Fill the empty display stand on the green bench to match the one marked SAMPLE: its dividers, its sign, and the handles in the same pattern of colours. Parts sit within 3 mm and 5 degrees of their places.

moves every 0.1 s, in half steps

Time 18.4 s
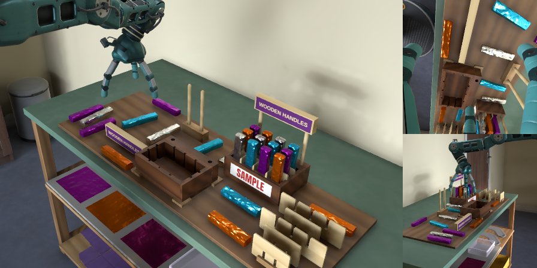C532 R451644544500600500587500549148t500416653i573542653m427542653e437567496

hold
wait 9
R504500500
R520502498504498498500
R546506497509494495500
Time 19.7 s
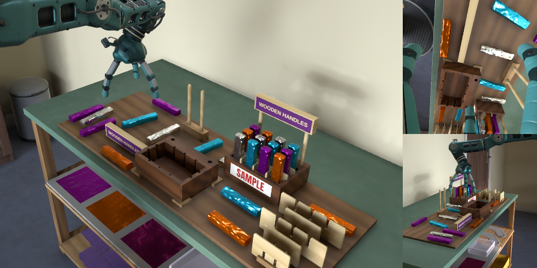C532 R452644544501600501587499550148t500416653i573542653m427542653e438568496

R574508492515490492500
R601510485519484490500e543518471
R626510474521480488500e548528458
R640512458520476484500e555530450
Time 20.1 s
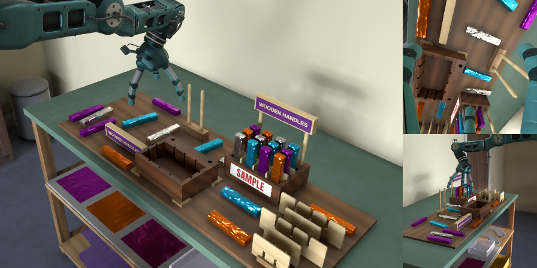C532 R473646541507599515580486558148t500416653i573542653m427542653e447571490

R651508443520474480500
R653506425516470478500
R647504407512468479500
R637502394506468479500
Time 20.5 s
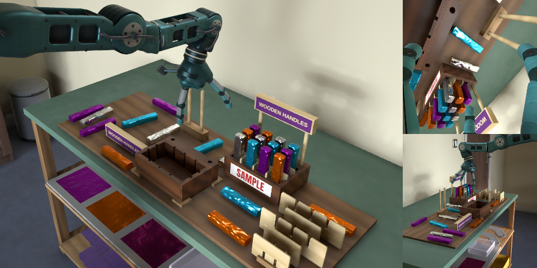C532 R506647525516594529562468571148t500416653i573542653m427542653e460577477

R622502384500470482500
R603500382496472484500
R582502388494476487500
R561500401493480489500
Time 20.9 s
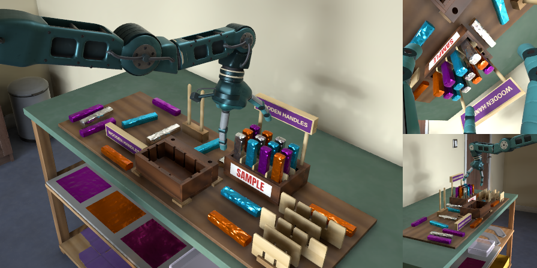C532 R529648500519593532542462583148t500416653i573542653m427542653e468582462

R543500419491484493500
R526500445493490495500
R513500472496496496500
hold
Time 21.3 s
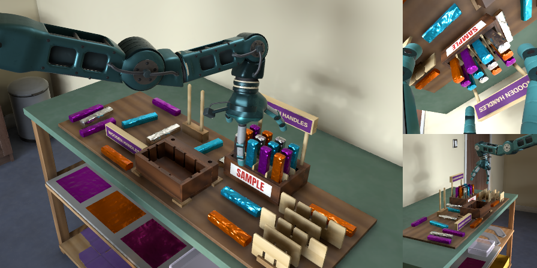C532 R535648487520593530533465587148t500416653i573542653m427542653e470586456

hold
R500500502500500500500
R500500500
B502500498
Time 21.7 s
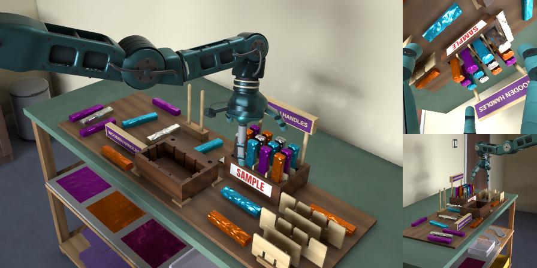C532 R535648487520593530533465588148t500416653i573542653m427542653e470585456

B512500489
B527499475
R508506501 B541499462
B551498454
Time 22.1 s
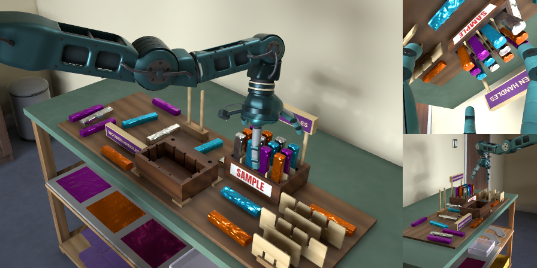C532 R548647481523593528539465585148t500416653i573542653m427542653e482586455

R512508501 B556497449
B554497450
B547498458
B536499469
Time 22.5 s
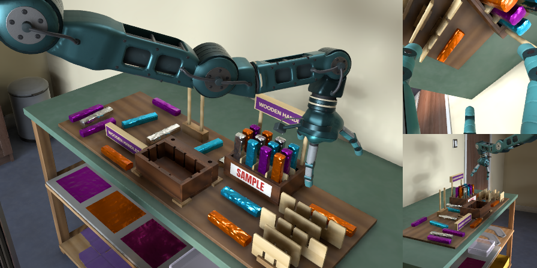C532 R579649465526593525551465579148t500416653i573542653m427542653e508585449

B521499482
R492494503
R491494505
hold
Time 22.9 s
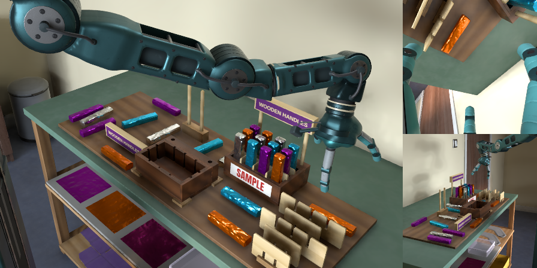C532 R585648462527593524553465577148t500416653i573542653m427542653e514585448

hold
hold
R506504499
hold
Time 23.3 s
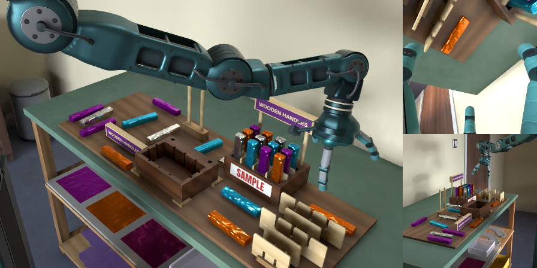C532 R584648462527593524553465577148t500416653i573542653m427542653e514586448

hold
hold
R484510486496486500500t500505500i496498500m504498500
R470526469492470503500t500511500i491495500m509495500
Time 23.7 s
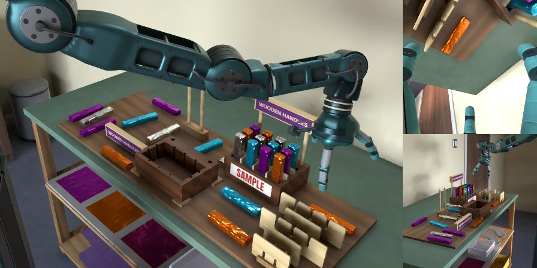C532 R583648461526594524550466579148t500417653i572541653m428541653e513588447

R455538457487458508500t500511500i490494500m510494500
R446542448481450510500t500509500i491495500m509495500
R437550443475442511500t500506500i491495500m509495500
R437558439473438509500t500505500i491495500m509495500
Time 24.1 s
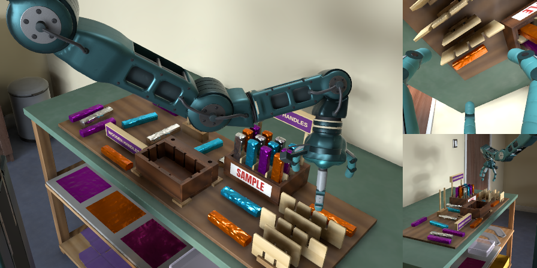C532 R572658450512598518519480596121t500431653i559534653m441534653e504604444

R447562444473442509500t500505500i491495500m509495500
R462560450475450507500t500507500i491495500m509495500
R477554460481458506500t500508500i490494500m510494500
R489544471487468506500t500508500i490494500m510494500
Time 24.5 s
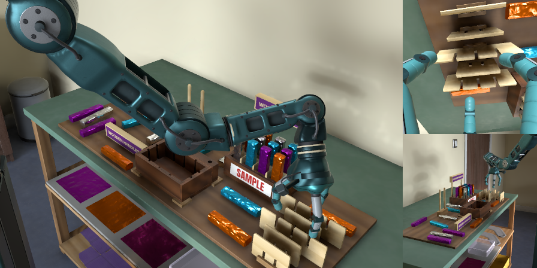C532 R563670439501600503482497598098t500439653i548528653m452528653e494616442

R494524485492482503500t500508500i490494500m510494500
Rt500508500i490494500m510494500
R500500500t500508500i489494500m511494500
Rt500509500i489494500m511494500
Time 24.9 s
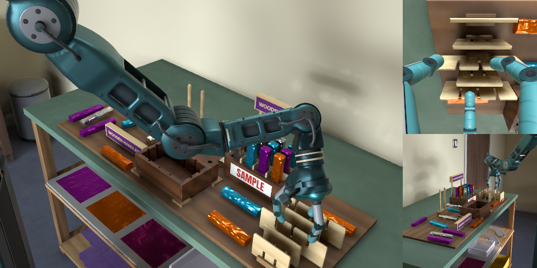C532 R562673436500600500474500596072t500449653i536521653m464521653e492617442

Rt500512500i489494500m511494500
Rt500512500i489493500m511493500
Rt500513500i489493500m511494500
Rt500513499i494497499m506497499
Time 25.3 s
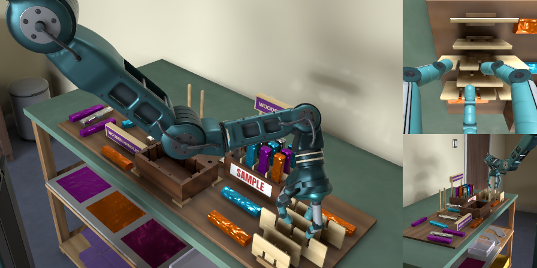C532 R562673436500600500474500597042t500464653i522513653m478513653e492617442

Rt500513499i495497499m505497499
Rt500504499
Rt500507497i486492494m514492494
Rt500502500i499500500m501500500
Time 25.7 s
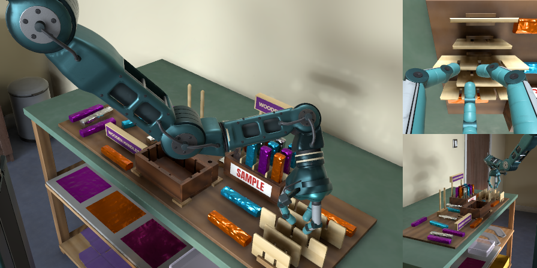C532 R562673436500600500474500597028t500474652i517510652m482510652e492617442

Rt500502501
Rt500501502
R500502500i501501501m499501501
R502516502t500510495i487492493m514492493
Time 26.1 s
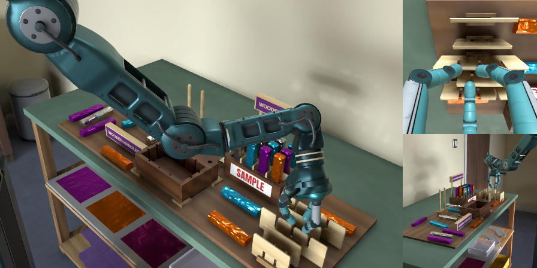C532 R562673436500600500474500597024t500477652i517510652m483510652e492617441

R502530502t500502500i501501500m499501500
R502536500
R502536500498500500500
R500530500
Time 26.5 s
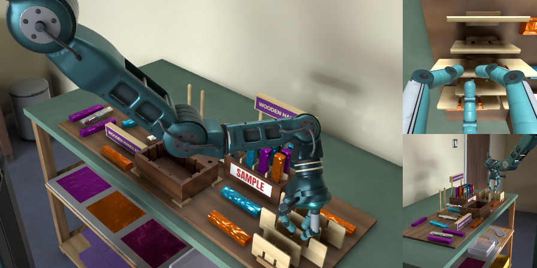C532 R562681436500600499474501597022t500480652i517510652m483510652e493616442

R500522500
R500512500
R500504500
hold
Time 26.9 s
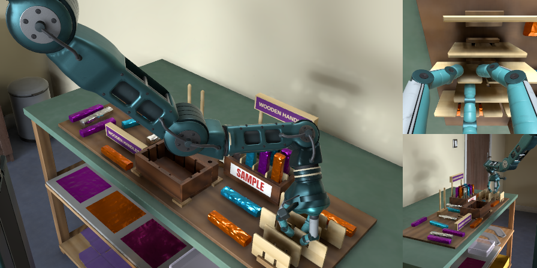C532 R562684437500600499474501597024t500480652i518510652m482510652e494616442

hold
Rt500503500i499499501m501499501
Rt500505500i497498501m503498501
Rt500505500i496498500m504498500
Rt500505500i495497500m505497500
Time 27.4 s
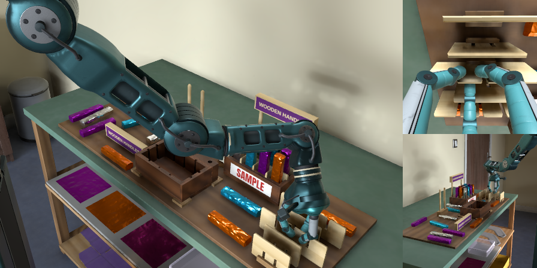C532 R562684437500600499474501597016t500485653i515509653m485509653e494616442

Rt500505500i495497500m505497500
Rt500505500i495497500m505497500
Rt500503500i495497500m503498500
Rt500499499i495497499m501500499
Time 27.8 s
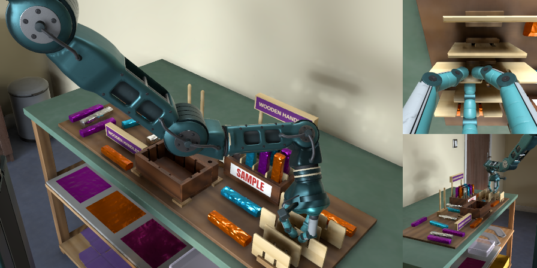C532 R562684436500600499474501597008t500489653i510506653m488507654e494616442

Rt500499499i494497499
Rt500503499i496498498m506497498
Rt500509497i491495494m512493494
Rt500513495i485492490m518490490
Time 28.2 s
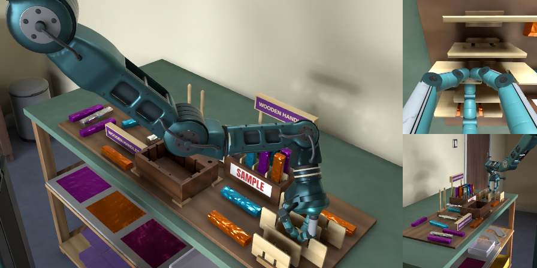C532 R562684437500600499474501597004t500491652i507504652m488507654e494616442

Rt500512494i484491489m520489488
hold
R500498500
R500490500
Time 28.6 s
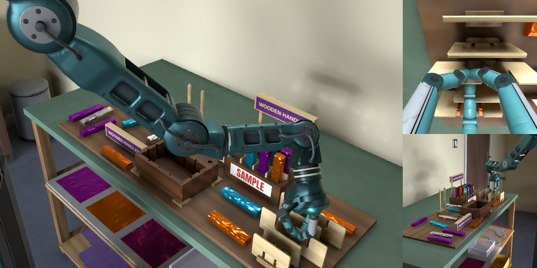C532 R562684437500600499474501597002t500493651i506504652m488507653e494616442

R500482500
R500474500
R500468500
R500460500
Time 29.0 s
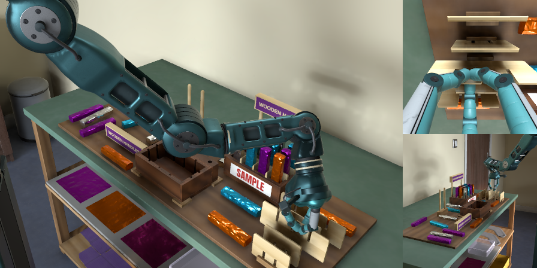C532 R562678437500600499474501597002t500493651i506504652m488507653e493617442

R500454500
R500452500
R500452500
R500458500
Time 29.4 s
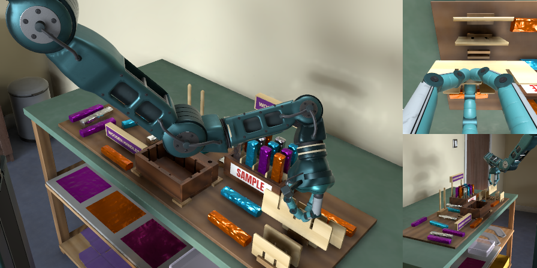C532 R562667437500600499474501597002t500493651i506504652m488507653e493617442

R500466500
R500480500
hold
hold
hold
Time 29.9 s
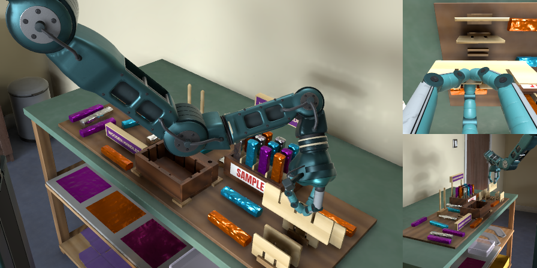C532 R562664437500600499474501597002t500493651i506504652m488507653e494616442

R501490508511508495500
R504480518525518487500
R505470526532528478500
R506462536537534474500
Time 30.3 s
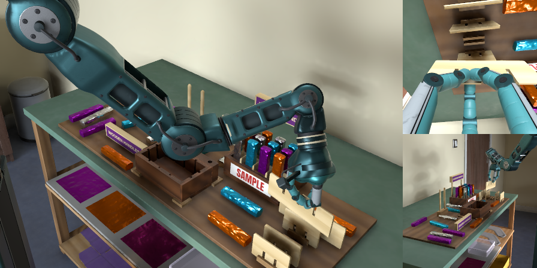C532 R563661439507599510482491598002t500493651i506504652m488507653e492618440

R506456550543538467500
R505454562544544463500
R502454570544548463500
R497458577544550465500
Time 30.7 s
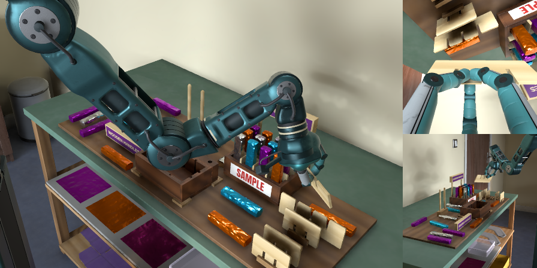C532 R566650454543584534509459591002t500493651i506504652m488507653e484624440

R487464584547552469500
R478470587547554473500
R462476589550556478500
R447480586553556484500
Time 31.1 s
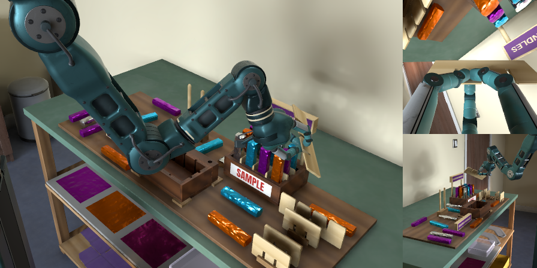C532 R561642473573559534529427562002t500493651i506503652m488507653e471630444

R432486580553556492500
R424492573554556500500
R417498568555554506500
R412502562554552512500
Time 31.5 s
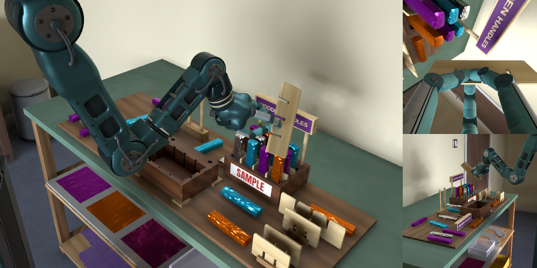C532 R546640489587546520544411514002t500493651i506503652m488507653e459635447

R410510556553552520500
R409518552549552529500
R407524549546550537500
R405530547541548544500
